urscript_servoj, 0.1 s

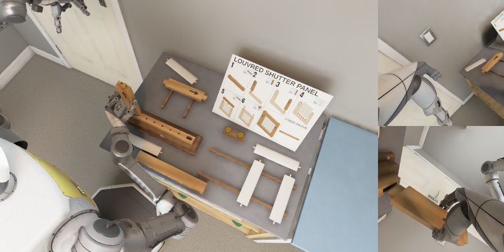R joints 26 19 -73 117 -44 -40 -20, 486 139 207, 98 21 0, -21 98 0, 52, tips 13 17 134, 26 85 135, 8 85 135, -11 47 60. L joints 35 77 0 129 76 -98 48, 540 404 416, 0 0 -100, -100 0 0, 104, tips 9 10 133, 26 -112 135, 7 -113 135, -11 -43 72. Torso joints 736. Base. Camera 235 -406 1100, 31 27 -91, 62 -78 -2
servoj([0.4592, 0.3360, -1.2743, 2.0452, -0.7679, -0.6989, -0.3404]) # right
rq_move(128) # right
set_thumb([0.013, 0.017, 0.134]) # right
set_index([0.026, 0.085, 0.135]) # right
set_middle([0.008, 0.085, 0.135]) # right
set_ring([-0.011, 0.047, 0.060]) # right
servoj([0.6186, 1.3512, 0.0024, 2.2536, 1.3216, -1.7108, 0.8315]) # left
rq_move(0) # left
set_thumb([0.009, 0.010, 0.133]) # left
set_index([0.026, -0.112, 0.135]) # left
set_middle([0.007, -0.113, 0.135]) # left
set_ring([-0.011, -0.043, 0.072]) # left
set_torso([0.736])
set_base([0.000, 0.000, 0.0000])

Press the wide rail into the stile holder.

servoj([0.4559, 0.3365, -1.2742, 2.0438, -0.7723, -0.6956, -0.3395]) # right
rq_move(165) # right
set_thumb([0.015, 0.055, 0.123]) # right
set_index([0.024, 0.064, 0.132]) # right
set_middle([0.006, 0.065, 0.129]) # right
set_ring([-0.011, 0.046, 0.061]) # right
set_base([0.000, 0.000, -0.0001])
